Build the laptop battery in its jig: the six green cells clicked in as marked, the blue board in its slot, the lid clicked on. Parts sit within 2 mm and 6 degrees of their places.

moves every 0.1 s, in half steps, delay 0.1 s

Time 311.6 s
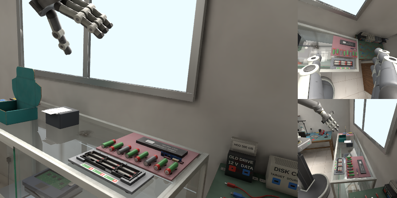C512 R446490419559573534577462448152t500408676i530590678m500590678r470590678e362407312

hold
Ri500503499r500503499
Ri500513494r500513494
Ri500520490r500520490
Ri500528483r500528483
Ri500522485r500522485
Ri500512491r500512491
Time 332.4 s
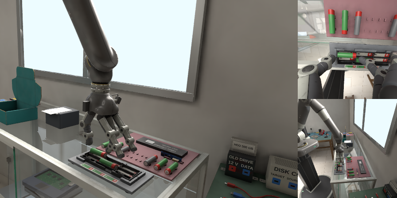C512 R463574414500600500583500445070t500452676i530622659m500545678r470622659e426424373

hold
hold
R501500498t500508500m500492500
Rt500512500m500488500
Rt500512500m500488500
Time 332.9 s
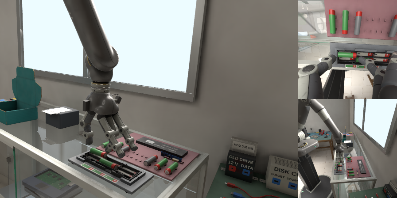C512 R463574414500600500583500445063t500455676i530625657m500542678r470625657e426423372

Rt500512500m500488500
Rt500503499m500496499
Rt500513497i500497502m500481495r500497502
Rt500505500i500500499m500496500r500500499
Ri500501499r500501499
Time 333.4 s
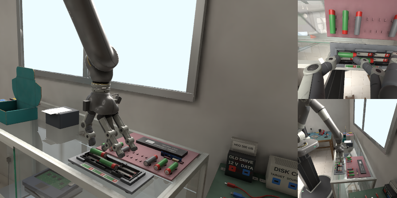C512 R463574414500600500583500445037t500467675i530624658m500527677r470624658e426423372

Rt500504500i500501499m500495500r500501499
Rt500515496i500496504m500478492r500496504
R500506500t500500501i500501500m500502501r500501500
R500516500t500497501
R500522500t500493502i500502498r500502498
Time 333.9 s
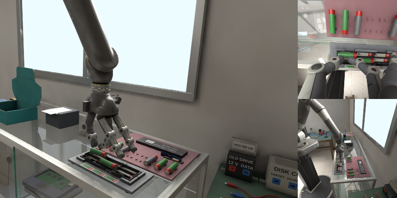C512 R462575414500600499583500445015t500477674i530624658m500516675r470624658e426424373

R500524500m500507502
R500524497t500496501i500501499m500508502r500501499
R500516497t500495501i500503497m500509502r500503497
Rt500494502m500509502
Rm500510503
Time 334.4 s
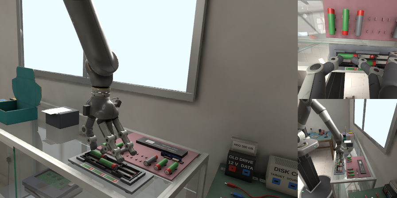C512 R463578415500600500583501445023t500475674i530622659m500521676r470622659e428425374

Rt500493503m500510503
R500510497498494499500t500483503m500520503
R500500497498484499500t500471502m500532502
R498488506498468499500t500460501m500542500
R501474521500452497500t500475499m500535498
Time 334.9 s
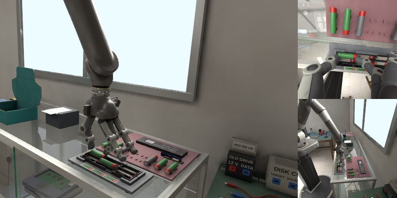C512 R463577415500600500588500452060t500458677i530622659m500542679r470622659e428425373

R504468537501438496500t500493499m500506499
R503478544501428496500t500504499m500491500
R505490551500422497500t500506500m500487501
R507496558500420497500
R507498560500422497500
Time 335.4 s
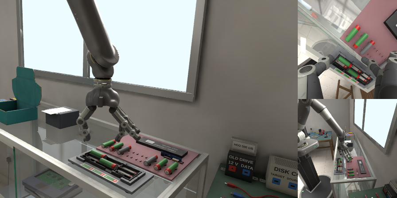C512 R463572424503600501600497508085t500445675i530622659m500554678r470622659e429425372

R506500559503422497500
R506504556503426497500
R507508552501434498500
R504512539501448498500e531524510
R502518523501462498500e525518505
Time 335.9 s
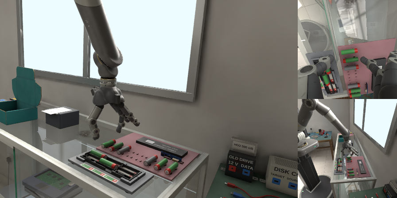C512 R465573442503600504566495575080t500447676i530622659m500551678r470622659e437431376

R501516506501478498500
hold
hold
hold
R500500500
hold
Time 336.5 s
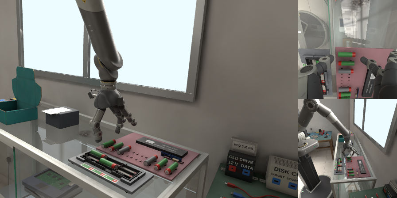C512 R466575443503600505555494583080t500447676i530622659m500551678r470622659e440434377

hold
R503516500t500504500i500502498m500496500r500502498
R506532499m500495500
R503538500t500505500m500495500
R502532501t500505500i500503497m500495500r500503497
R500518500t500505500m500495500
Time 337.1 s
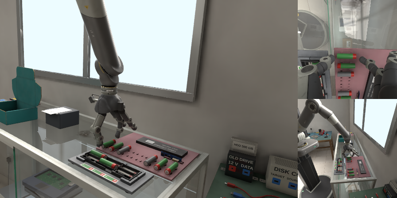C512 R466581443503600505555494583073t500450676i530621660m500547678r470621660e442437379

R501504498t500505500m500495500
Rt500505500m500495500
Rt500505500m500495500
Rt500501500m500498500
R500498500500502500500t500503500i500502499m500494499r500502499
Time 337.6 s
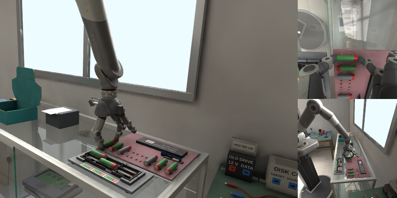C512 R466583443503600505555494583062t500456676i530621661m500541678r470621661e443438380

R500488500501512498500i500498501r500498501
R498476499501524498500t500504499i500496503m500493499r500496503
R495462488501540498500t500505499i500492506r500492506
R493456474498556499500i500492506r500492506
R492462460500568497500i500492506r500492506
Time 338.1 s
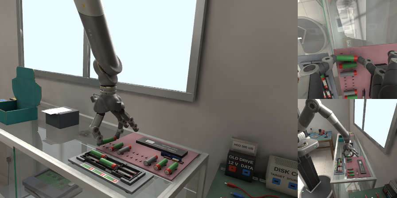C512 R466578442505600505570493571061t500456676i530617663m500541678r470617663e438434379

R488478449500576497500
R485490436500580497500i500496503r500496503
R484496428500582497500
R486500426500582497500
R486500429500580497500i500500499r500500499
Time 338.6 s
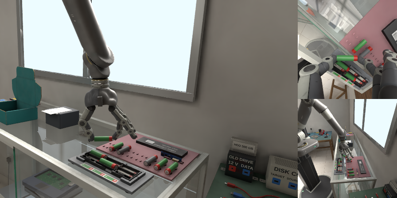C512 R463573429509600500598491515061t500456676i530609669m500541678r470609669e425425376

R488502439500572497500
R489504450498560499500i500500499r500500499
R491508464500542500500i500498501r500498501
R496512476500524500500
R497510487
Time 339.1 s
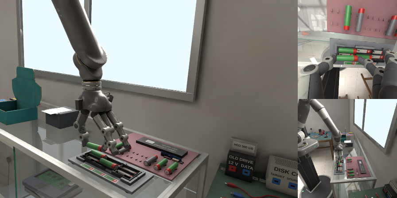C512 R459574412509599495585489448061t500456676i530607669m500541678r470607669e418422375

hold
R500500500498500499500
hold
hold
R500506500
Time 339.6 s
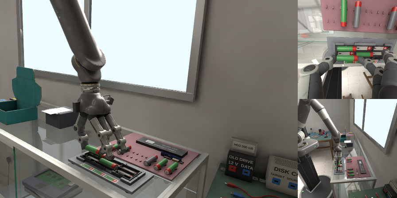C512 R459575410509599493582488445061t500456676i530606671m500541678r470606671e418422376

R500512500
R500516500
R500514500
R500508500
hold
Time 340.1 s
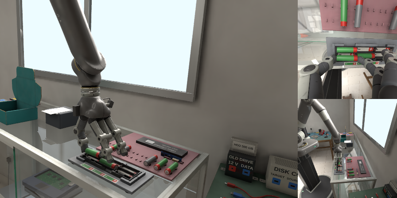C512 R459578410509599493583488445061t500456676i530606671m500541678r470606671e419424378

hold
Rt500503499m500495499
Rt500501500m500498500
Rt500499500m500501500
Rt500498500m500502500
Rt500497500m500503500
Rt500497500m500503500
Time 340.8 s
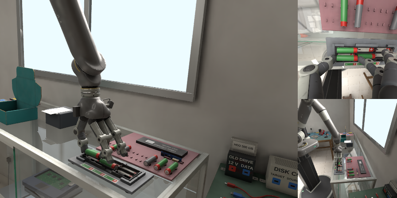C512 R459578410509599493583488445065t500455676i530606671m500542678r470606671e419424378

hold
Ri500508495m500502500r500508495
R500498500502500501500i500513492r500513492
R503484497507500511500i500513491r500514491
R505472494513500519500i500510492r500510492
R507478495511500514500i500505495r500506495
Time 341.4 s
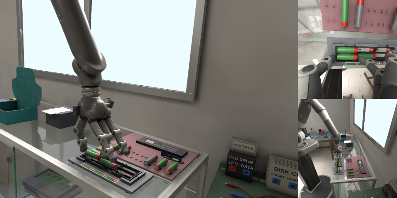C512 R459577410506600495583492445069t500452676i530618663m500545678r470618663e421423376

R501490498i500505496r500505496
hold
R499500502i500505496
Ri500504496
Ri500503497r500501499
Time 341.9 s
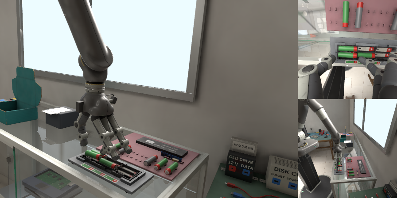C512 R459574410500600500583500445070t500452676i530622660m500545678r470624658e424421370

hold
R500500500
hold
hold
hold
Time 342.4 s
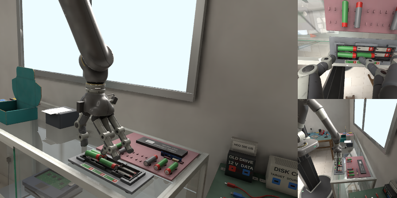C512 R460574410500600500583500444070t500452676i530625657m500545678r470625657e425421370

R500500500
Rt500508500m500492500
Rt500512500m500488500
Rt500512500m500488500
Rt500512500m500488500
Rt500503499m500495499
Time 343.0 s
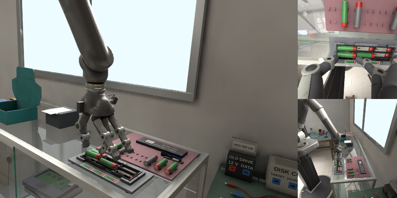C512 R460574410500600500583500444048t500463676i530625657m500534678r470625657e425421370

Rt500513497i500495504m500480494r500496504
Rt500505500i500501500m500496500r500500499
Ri500501499r500501499
Rt500504500i500501499m500496500r500501499
Rt500500501i500501499m500502501r500501499
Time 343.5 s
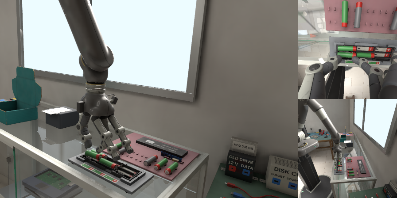C512 R460574410500600500583500444029t500471675i530624658m500524677r470623658e425421370

R500506500
R500516500m500505501
R500522500
R500524500
R500522500
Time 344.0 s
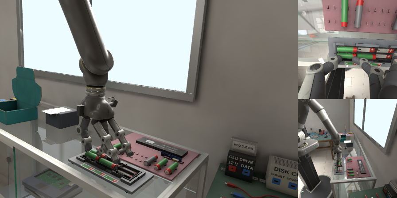C512 R460577410500600500583500444030t500472676i530624657m500525677r470624657e426423371

Rm500501501
hold
Rt500501500i500500501m500498500r500500501
Rt500504499i500496504m500494499r500496504
R500510497498494499500t500501499i500496504m500496499r500496503
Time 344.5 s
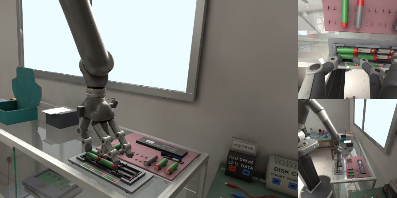C512 R460577410500600501583501444030t500473675i530625657m500526677r470625657e427423372

R500500497498482499500t500491501i500498501m500508501r500498501
R505486504498468499500t500479501i500502498m500522501r500502498
R510472519500452497500t500476501m500526501r500504497
R518470535501438496500t500482500i500503497
R521480543498428496500
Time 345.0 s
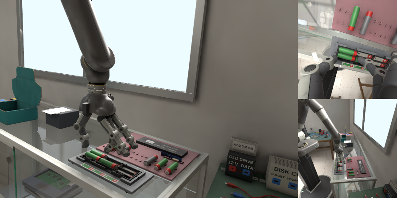C512 R461574413501600501596499471067t500455676i530623658m500545678r470624657e427422369

R526490550498422496500
R531496557501420496500
R531500559503420497500
R528500557501422498500
R527504553500426497500
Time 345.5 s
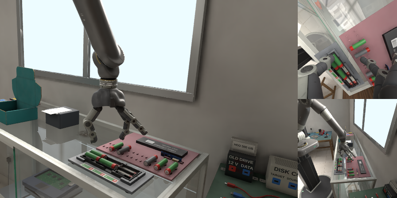C512 R469572428503600503590496544078t500449676i530624657m500550678r470625657e434426371

R525506549501434496500
R518512538503446497500
R511518522501464498500
R506516508501480498500
hold
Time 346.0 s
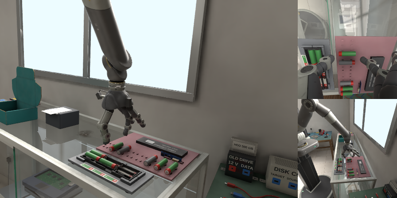C512 R474575437503600504557495582078t500449676i530624657m500550678r470625657e442433373

hold
R498500499500500500500
hold
hold
hold
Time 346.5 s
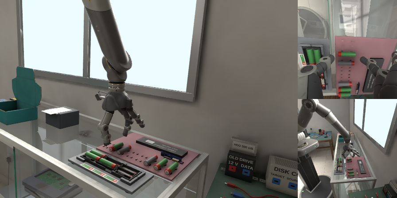C512 R474575438503600505555494583078t500449676i530624657m500550678r470625657e443434374

hold
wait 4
R500514500t500505500m500495500
R502530501
R503538500t500505500m500495500
R503532500t500505500m500495500
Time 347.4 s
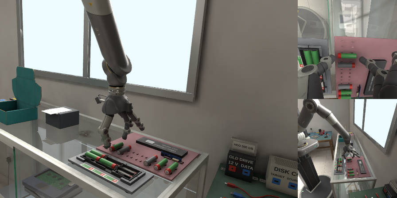C512 R474580438503600505555494583071t500452676i530624657m500546678r470625657e444436375

R501518498t500505500m500495500
Rt500505500m500495500
R500500500t500500501m500495500
Rt500501500i500500501m500498500
Rt500504499i500497503m500494499r500495504
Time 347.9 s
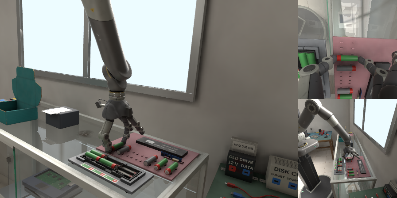C512 R475583438503600505555494583063t500455676i530625657m500541678r470625657e446438377

R500498500i500494506r500493506
R500488500502490501500t500505499i500493506m500494499r500493506
R500476497502476501500i500492506r500492506
R501462486503458500500i500494505m500494499r500492506
R503454474503444500500i500493505r500493505
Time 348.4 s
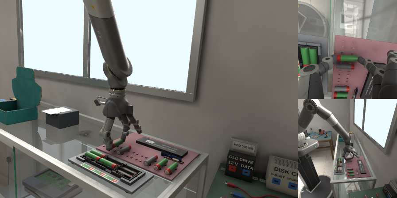C512 R474580437502600506544494590061t500457676i530616664m500541678r470615665e446437375

R505464460502432501500i500494504r500494504
R506480448502424501500i500498502
R506492435502420501500i500497502r500497502
R506496427502418501500r500497502
R507498425503418503500i500499501
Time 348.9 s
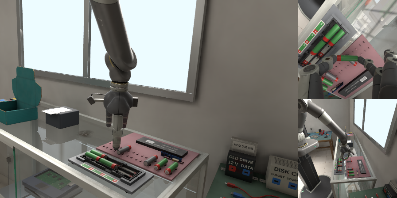C512 R476573424497600508476491597061t500457676i530610668m500541678r470608670e451432357

R509500430503420503500i500499500
R507504438502428501500
R504504451502440501500i500501499
R502508466500458500500i500498501
R502512476500476500500
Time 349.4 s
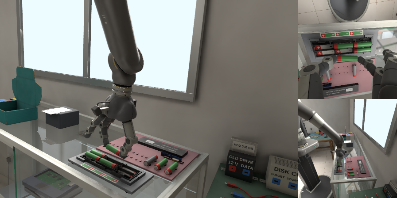C512 R477573408491599507424489564061t500457676i530609669m500541678r470606671e457433340

R499510489500490500500
hold
R500500500
hold
hold
hold
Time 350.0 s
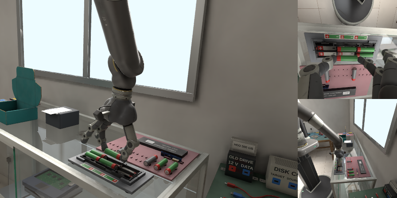C512 R477575405491599506417489555061t500457676i530607670m500541678r470606671e458434338

hold
R500506500
R501514498
R501518498
R500516500
hold
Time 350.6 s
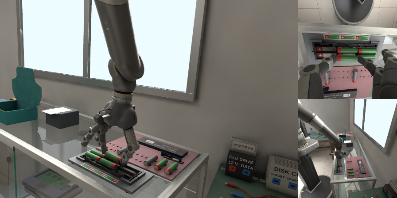C512 R477578405491599506418489556061t500457676i530607670m500541678r470606671e460435339

hold
R500500500
hold
Rt500503500m500495500
Rt500501500m500498500
Rt500499500m500501500
Rt500498500m500502500
Rt500497500m500504500
Rm500503500
Ri500501499r500501499
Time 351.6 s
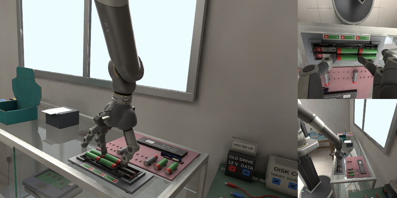C512 R477578405491599506418489555066t500454676i530607670m500544678r470606671e460436339

Ri500509494r500509494
R500498500498500499500t500499500i500514491m500501500r500514490
R497484503493500489500i500513491r500514490
R496472505488500483500i500509493r500510492
R495476503491498485500i500505495
Ri500504497r500502498
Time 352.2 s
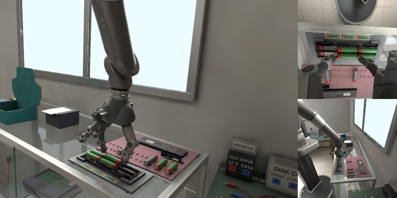C512 R477575405497600502417497556069t500453676i530621661m500545678r470622660e455432344

Rr500503497
R503500500
hold
Rr500504496
R500500500
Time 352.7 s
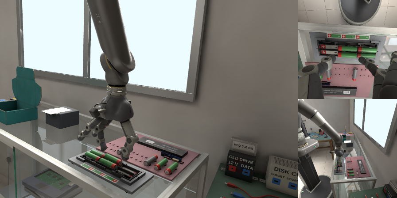C512 R477574405500600500417500555069t500453676i530624657m500545678r470622660e453430345

hold
Rr500504496
Rr500503497
hold
hold
Rt500508500m500492500
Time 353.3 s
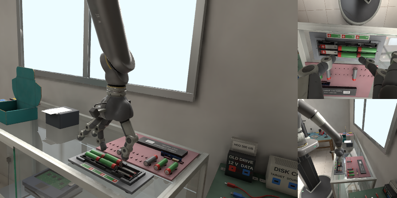C512 R477574405500600500417500555069t500453676i530624657m500545678r470622660e453430345

Rt500512500m500488500
Rt500512500m500488500
Rt500512500m500488500
Rt500503499m500495499r500503497
Rt500513497i500495504m500481495r500501499
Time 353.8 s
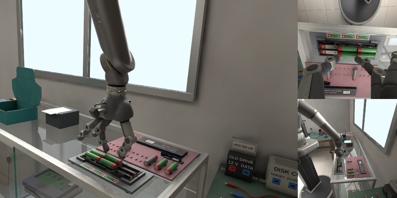C512 R477574405500600500417500555042t500466676i530624657m500531678r470621660e453430345

Rt500505500i500501500m500496500r500504497
Rt500503501i500501499
Rt500505499i500501500m500494499r500503497
Rt500515495i500494505m500477491r500497502
R500506500t500500501i500501500m500503501r500501499
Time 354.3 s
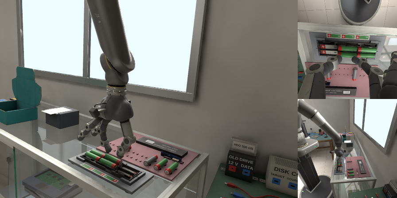C512 R477574405500600500417500555024t500473675i530624658m500520676r470623658e453430345

R500516500
R500522500t500492503
R497524500
R497522500m500506502
R497518500t500496501m500506502
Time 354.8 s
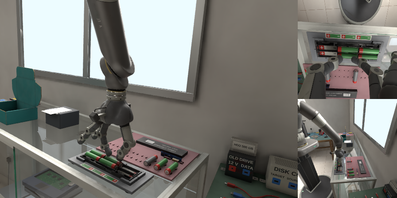C512 R477577405501600500417500555025t500474675i530624657m500522676r470624657e455432347

Rm500507503
Rt500495502m500508503
hold
R498510499500506503500t500485502m500519503
R498498499500516503500t500473502m500531502
R508486499502530504500t500462500m500542500
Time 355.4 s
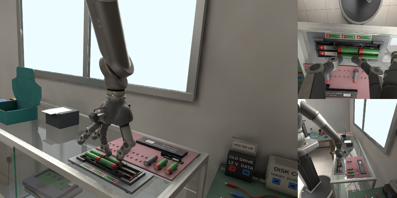C512 R477578406501600500417501556025t500474674i530624657m500522677r470624657e454432347

R526472503503546503500t500478500m500538498
R547470505503562500500t500493499m500507499
R561480508503574500500t500503500m500492500
R572492510504580501500m500487501
R582498510504580501500t500503500m500492500
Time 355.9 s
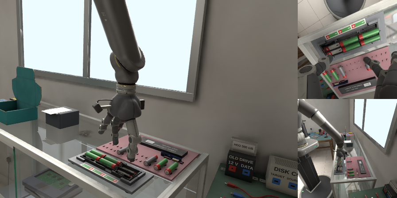C512 R486572406501600502454499589091t500445676i530624657m500558678r470624657e453430347

R585500510504580501500m500496500
R582500510504580501500
R575502510503576500500
R566506508503568500500
R549512506503552500500e517522514
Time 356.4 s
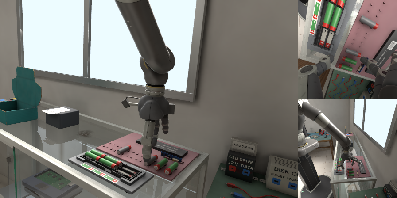C512 R508572409502600504528495596080t500447676i530624657m500551678r470624657e458436352

R527518504501534498500e512518510
R512516502501518498500
R503508500501508498500
hold
R498500499
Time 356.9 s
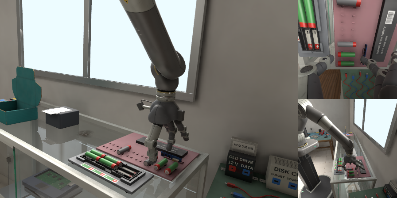C512 R516575410503600505556494583080t500447676i530624657m500551678r470624657e461441355

hold
hold
R500514500498498499500t500505500m500495500
R501530498
R503536500500498500500t500505500m500495500
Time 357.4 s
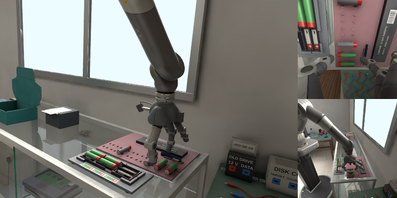C512 R516577410504600505555494583076t500449676i530624657m500548678r470624657e461441355

R501532498t500505500m500495500
R501518498t500505500m500495500
Rt500505500m500495500
Rt500505500m500495500
Rt500505500m500495500
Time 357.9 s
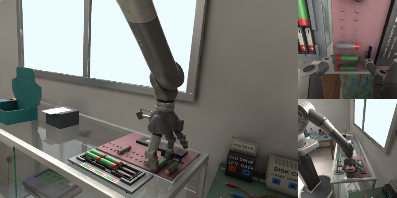C512 R516583410503600505555494583063t500455676i530624657m500542678r470624657e464445357

Rt500502500i500499501m500497500r500499501
R500498500500498500500t500503499i500494505m500494499r500493505
R500488500500488500500i500493506r500493506
R498476499501476498500t500504499i500492506m500493499r500492506
R489462491503460500500i500492506r500492506
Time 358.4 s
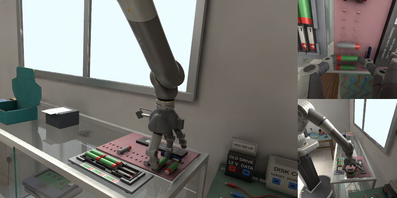C512 R516581410503600505549494587062t500456676i530619662m500541678r470618662e464444356

R478454482502444501500i500492506r500492506
R468464476502432501500i500492505r500492505
R457480470503424503500i500493505r500493504
R448492463503420503500
R440496456502420501500
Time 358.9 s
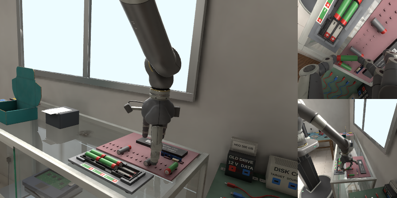C512 R509573405499600508499492600061t500456676i530608669m500541678r470607670e461438344

R437500456502420501500
R440502459503420503500
R451502465503428503500
R459504471502440501500
R470510480500458503500
